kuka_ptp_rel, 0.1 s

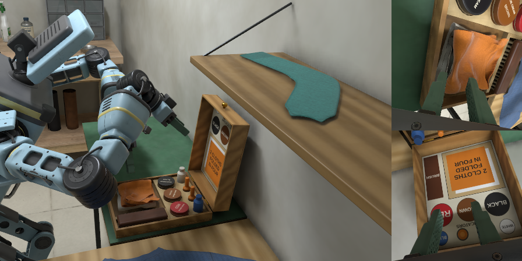R joints 127 56 -64 115 67 -92 -127, 578 -283 286, 71 -1 -70, 0 100 -1, 40. L joints 138 4 -107 97 -77 40 90, 442 -159 82, 2 -54 -84, 0 -84 54, 28. Torso joints 328. Base. Camera 230 -1276 799, 33 83 -44, 94 -34 6

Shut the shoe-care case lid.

L: PTP_REL {A1 0.82, A2 0.85, A3 0.59, A4 0.72, A5 0.76, A6 1.11, A7 -0.20}
